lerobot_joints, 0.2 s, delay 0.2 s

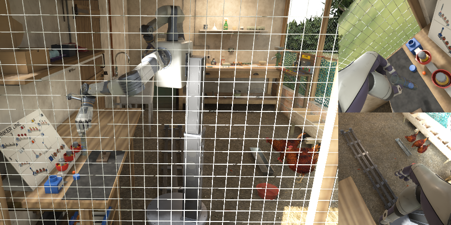R joints -17 142 51 139 -48 99 28, 300 -251 1350, 38 -8 -92, -61 -77 -18, 96, tips 15 -12 123, 21 106 124, 4 106 125, -13 107 122, -28 104 102. L joints -25 79 6 113 44 -100 128, 341 563 1051, 0 0 -100, 26 -97 0, 10, tips 15 -29 124, 15 -63 126, 7 -44 64, -10 -41 57, -21 -41 52. Torso joints 894. Base. Camera -456 1618 1571, 29 -91 -31, -95 -31 1
{"right_j1.pos": -17.4, "right_j2.pos": 141.7, "right_j3.pos": 50.7, "right_j4.pos": 139.1, "right_j5.pos": -48.2, "right_j6.pos": 98.5, "right_j7.pos": 27.6, "right_grip.pos": 100, "right_thumb_x.pos": 15.0, "right_thumb_y.pos": -12.1, "right_thumb_z.pos": 123.1, "right_index_x.pos": 21.1, "right_index_y.pos": 105.6, "right_index_z.pos": 124.2, "right_middle_x.pos": 4.0, "right_middle_y.pos": 106.3, "right_middle_z.pos": 125.3, "right_ring_x.pos": -12.5, "right_ring_y.pos": 106.7, "right_ring_z.pos": 121.6, "right_little_x.pos": -28.1, "right_little_y.pos": 104.4, "right_little_z.pos": 102.2, "left_j1.pos": -25.0, "left_j2.pos": 78.9, "left_j3.pos": 5.6, "left_j4.pos": 113.2, "left_j5.pos": 43.8, "left_j6.pos": -99.6, "left_j7.pos": 128.5, "left_grip.pos": 10, "left_thumb_x.pos": 15.2, "left_thumb_y.pos": -29.0, "left_thumb_z.pos": 124.1, "left_index_x.pos": 15.3, "left_index_y.pos": -63.4, "left_index_z.pos": 125.5, "left_middle_x.pos": 6.6, "left_middle_y.pos": -43.8, "left_middle_z.pos": 63.6, "left_ring_x.pos": -9.9, "left_ring_y.pos": -41.1, "left_ring_z.pos": 57.1, "left_little_x.pos": -21.5, "left_little_y.pos": -40.9, "left_little_z.pos": 51.8, "t1.pos": 893.9, "forward.pos": 0.0, "left.pos": 0.0, "turn_left.pos": 0.0}

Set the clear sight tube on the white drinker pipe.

{"right_j1.pos": -17.5, "right_j2.pos": 141.7, "right_j3.pos": 50.6, "right_j4.pos": 139.1, "right_j5.pos": -48.3, "right_j6.pos": 98.5, "right_j7.pos": 27.6, "right_grip.pos": 100, "right_thumb_x.pos": 14.9, "right_thumb_y.pos": -12.0, "right_thumb_z.pos": 123.1, "right_index_x.pos": 21.1, "right_index_y.pos": 105.6, "right_index_z.pos": 124.3, "right_middle_x.pos": 3.9, "right_middle_y.pos": 106.3, "right_middle_z.pos": 125.3, "right_ring_x.pos": -12.6, "right_ring_y.pos": 106.7, "right_ring_z.pos": 121.6, "right_little_x.pos": -28.1, "right_little_y.pos": 104.3, "right_little_z.pos": 102.2, "left_j1.pos": -10.7, "left_j2.pos": 79.1, "left_j3.pos": -2.2, "left_j4.pos": 92.2, "left_j5.pos": 46.8, "left_j6.pos": -97.3, "left_j7.pos": 121.7, "left_grip.pos": 0, "left_thumb_x.pos": 15.9, "left_thumb_y.pos": -37.0, "left_thumb_z.pos": 122.4, "left_index_x.pos": 16.0, "left_index_y.pos": -55.7, "left_index_z.pos": 122.9, "left_middle_x.pos": 6.6, "left_middle_y.pos": -44.8, "left_middle_z.pos": 63.1, "left_ring_x.pos": -10.5, "left_ring_y.pos": -42.8, "left_ring_z.pos": 55.8, "left_little_x.pos": -21.4, "left_little_y.pos": -41.9, "left_little_z.pos": 50.9, "t1.pos": 894.5, "forward.pos": 0.0, "left.pos": 0.0, "turn_left.pos": 0.0}
